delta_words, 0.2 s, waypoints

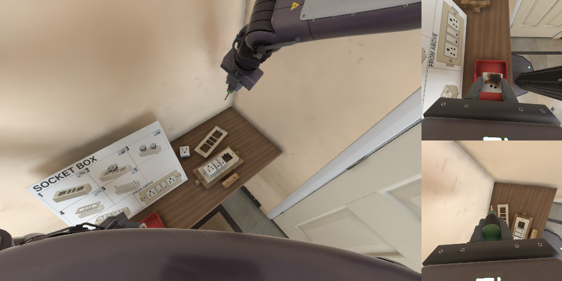R 77 406 491, -11 89 44, 77 36 -53, 29. L -240 684 79, 38 89 24, 54 0 -84, 41. Base. Head 4 57. Camera 774, 0 84 55, 100 0 0

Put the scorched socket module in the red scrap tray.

R right 0 tipaway 0 close 29 L down 15 tipaway 0 close 9 B500500499
